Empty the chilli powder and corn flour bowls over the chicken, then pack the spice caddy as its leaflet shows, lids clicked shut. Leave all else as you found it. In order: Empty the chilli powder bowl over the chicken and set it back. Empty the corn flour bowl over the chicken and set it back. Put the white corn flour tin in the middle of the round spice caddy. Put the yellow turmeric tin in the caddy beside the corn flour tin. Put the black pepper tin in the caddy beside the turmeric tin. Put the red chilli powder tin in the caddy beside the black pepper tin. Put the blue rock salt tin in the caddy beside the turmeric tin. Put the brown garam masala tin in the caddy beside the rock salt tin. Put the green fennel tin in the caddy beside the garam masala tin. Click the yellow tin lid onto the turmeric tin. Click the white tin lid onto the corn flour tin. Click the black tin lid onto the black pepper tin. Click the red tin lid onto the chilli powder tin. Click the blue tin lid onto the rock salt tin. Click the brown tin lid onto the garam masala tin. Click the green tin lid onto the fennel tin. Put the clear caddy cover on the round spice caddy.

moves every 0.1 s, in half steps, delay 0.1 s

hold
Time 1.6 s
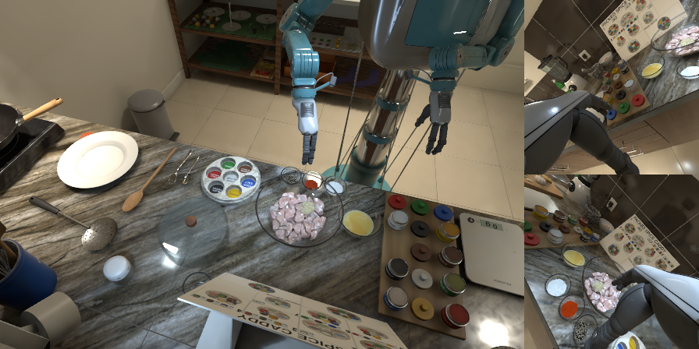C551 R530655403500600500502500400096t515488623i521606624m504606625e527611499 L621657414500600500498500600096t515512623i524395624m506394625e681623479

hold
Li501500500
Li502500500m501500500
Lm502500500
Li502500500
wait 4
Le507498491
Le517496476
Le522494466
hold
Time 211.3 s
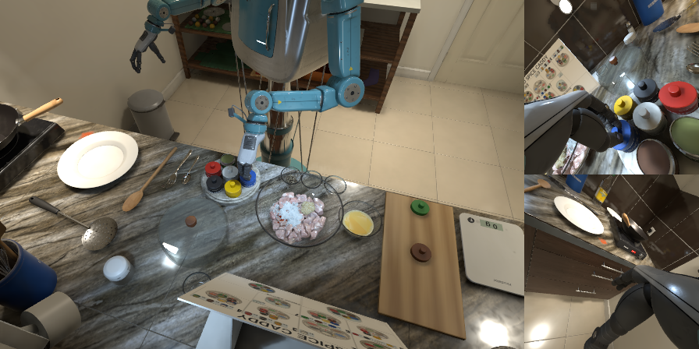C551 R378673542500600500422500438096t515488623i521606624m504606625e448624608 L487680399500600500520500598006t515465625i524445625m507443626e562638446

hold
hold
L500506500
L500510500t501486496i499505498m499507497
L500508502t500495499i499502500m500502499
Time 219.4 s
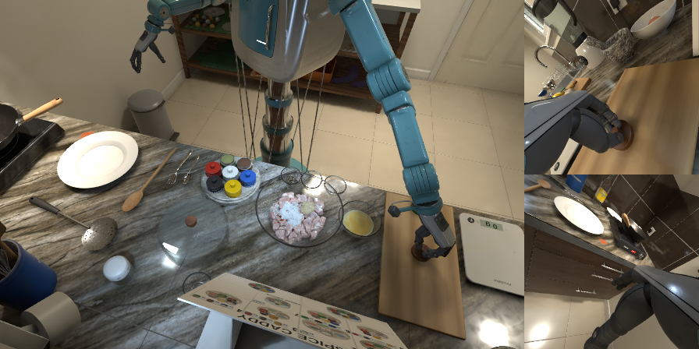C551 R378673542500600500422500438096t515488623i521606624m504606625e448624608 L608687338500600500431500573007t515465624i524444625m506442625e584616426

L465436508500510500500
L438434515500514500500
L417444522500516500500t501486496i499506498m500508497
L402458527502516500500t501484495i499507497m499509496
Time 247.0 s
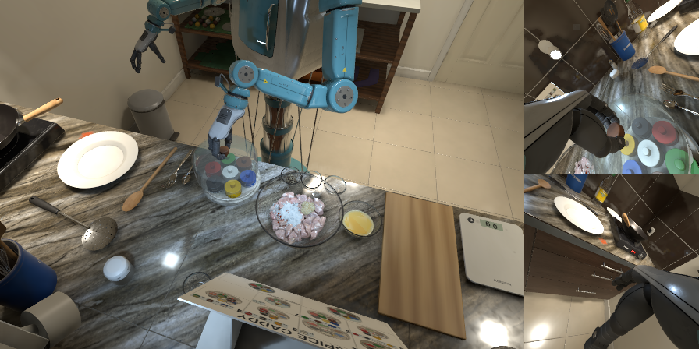C551 R378673542500600500422500438096t515488623i521606624m504606625e448624608 L471656402500600500548500588021t515472624i524436626m506436625e554631430

L503504508
hold
hold
hold
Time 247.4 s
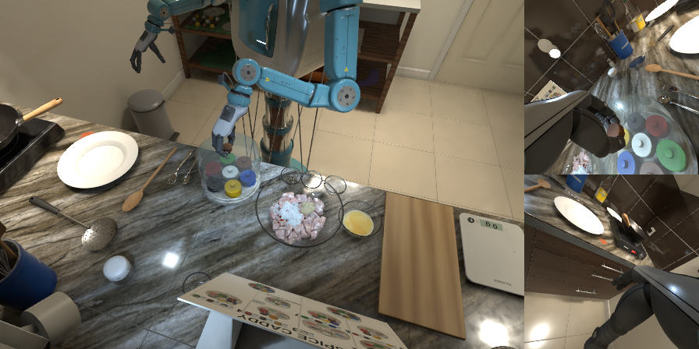C551 R378673542500600500422500438096t515488623i521606624m504606625e448624608 L472658404500600500548500588021t515472624i524436626m506436625e554632431

L500514500
L500532500
L500544502
L500546500m500513495
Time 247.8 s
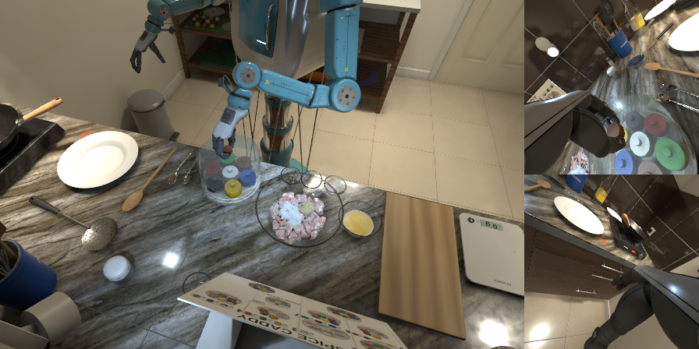C551 R378673542500600500422500438096t515488623i521606624m504606625e448624608 L472662404500600500548499588021t515472624i524436626m506436625e555632432

L500542500
L500532500
L500528502
L502524502
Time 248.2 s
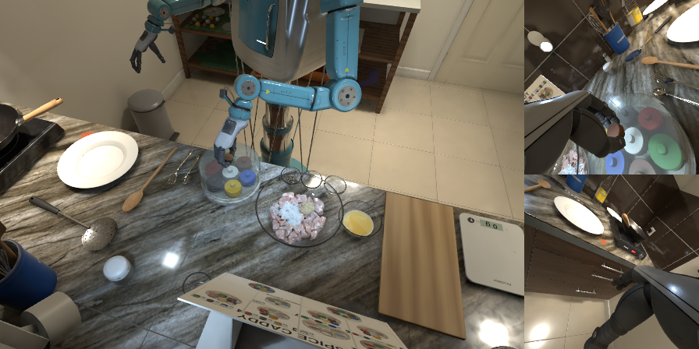C551 R378673542500600500422500438096t515488623i521606624m504606625e448624608 L472670404500600500548500588021t515472624i524436626m506436626e556634435

L500514502
hold
hold
L500502500t502481494i499510497m500510496
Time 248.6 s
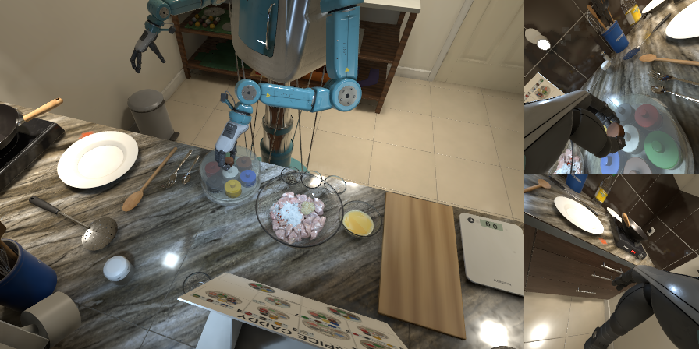C551 R378673542500600500422500438096t515488623i521606624m504606625e448624608 L472673404500600500548500588022t515473624i524436626m507436626e556634435

Lt501493499i500503499m500503499
Lt500501500i500499500m500499500
L500500500t500501500i499498500m500499500
Lt500501500i499498500m500498500
Lt500502500i500498500m500498500
Lt500505500i500494500m500494500
Lt500510500i500490500m500489500
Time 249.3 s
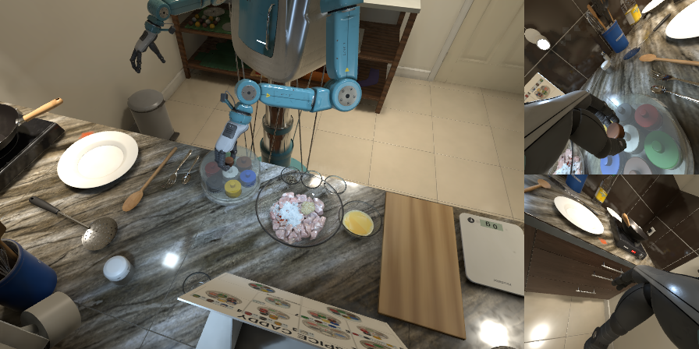C551 R378673542500600500422500438096t515488623i521606624m504606625e448624608 L472673404500600500548500588029t515476624i524432626m506432626e557634435

Lt500507500m500491500
hold
hold
hold
hold
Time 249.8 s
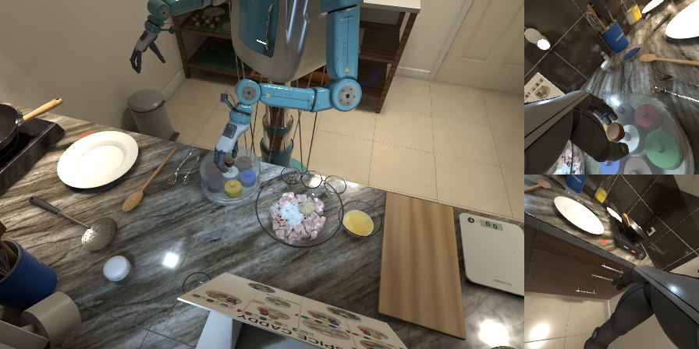C551 R378673542500600500422500438096t515488623i521606624m504606625e448624608 L472673404500600500548500588045t515483624i524424626m506423626e557634435

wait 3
L500476500
L500450500498500502500t500501500i500498500m500499499
L500424500489500505500t500507500i500493500m500493499
L502410504481500510500i500492500e504490482
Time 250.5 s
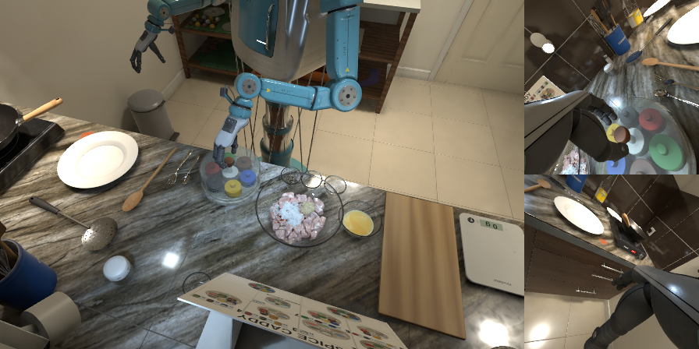C551 R378673542500600500422500438096t515488623i521606624m504606625e448624608 L472664404499600497548503588048t515485624i524422626m506421625e556633434

L502400504476500513500t500506500m500494500
L502404504476502513500
L502424502480500512500
L502448502485500508500
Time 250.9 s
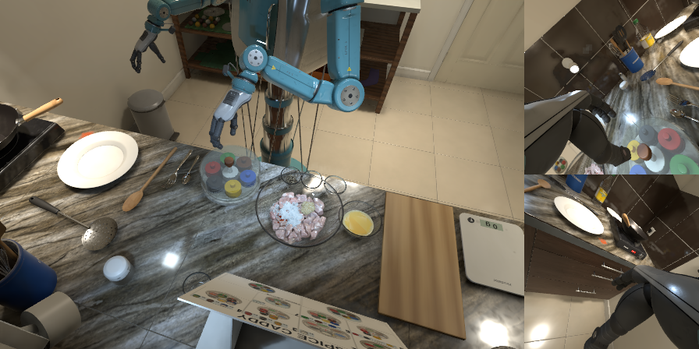C551 R378673542500600500422500438096t515488623i521606624m504606625e448624608 L472644404489598481547522585060t515490624i524416626m507416625e557631431

L500472502
hold
hold
hold
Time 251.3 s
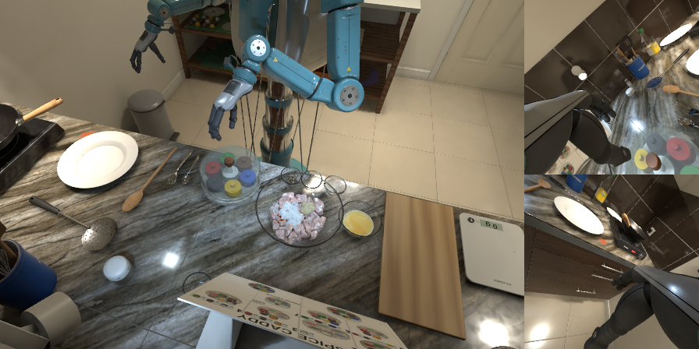C551 R378673542500600500422500438096t515488623i521606624m504606625e448624608 L472641404487597478547526584060t515490624i524416626m507416625e556631430

hold
hold
hold
hold
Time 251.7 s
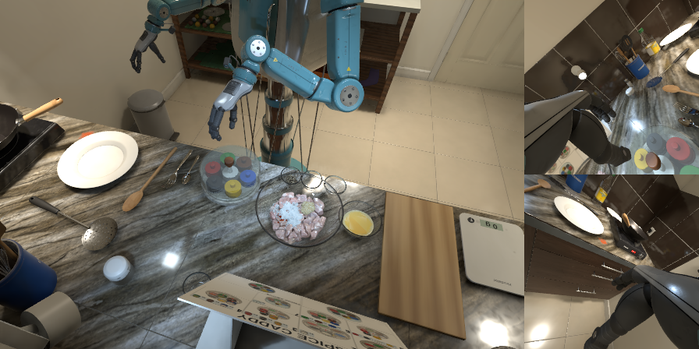C551 R378673542500600500422500438096t515488623i521606624m504606625e448624608 L472641404487597478547526584060t515490624i524416626m507416625e556631430

hold
hold
hold
hold
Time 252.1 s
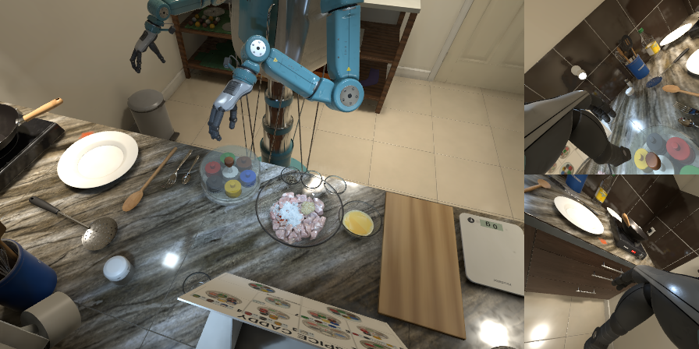C551 R378673542500600500422500438096t515488623i521606624m504606625e448624608 L472641404487597478547526584060t515490624i524416626m507416625e556631430

done
